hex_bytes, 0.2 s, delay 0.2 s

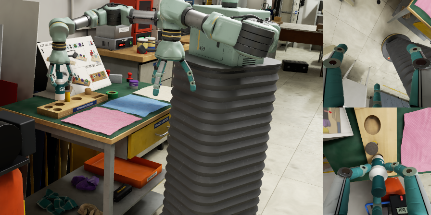R -424 453 1669, 0 100 0, 39 0 -92, 36, tips 0 -24 146, 24 13 146, -23 13 146. L 40 317 1208, 0 100 0, -55 0 84, 142, tips 0 82 147, 71 -41 147, -71 -41 147. Base. Camera 1382, 2 31 95, 100 -6 0

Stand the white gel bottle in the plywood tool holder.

7FE7FC81D800800800D9C800800800800800800800800800800800800800800800000800800800800800800800800800800800800
